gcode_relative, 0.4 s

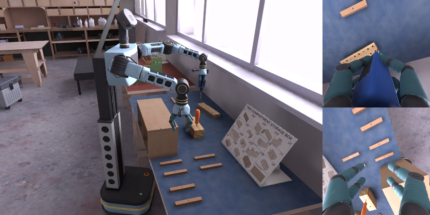R 465 -474 1118, 1 -1 -100, -100 2 -1, 50, tips 19 -34 131, 19 33 131, -19 33 131, -19 -33 131. L 591 376 1058, 2 -5 -100, -4 100 -5, 15, tips 21 14 128, 19 -17 130, -19 -16 130, -19 16 129. Base. Camera 512 -1537 1735, -13 89 -43, 99 14 -1

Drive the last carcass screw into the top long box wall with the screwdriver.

T1 G91 G1 X3.4 Y-4.3 Z-3.0 A0.3 B0.2 C0.0 S50.9
T2 G91 G1 X3.0 Y-3.9 Z0.1 A0.3 B0.2 C0.0 S0.4
M100 (base) 52.6 -56.3 0.1
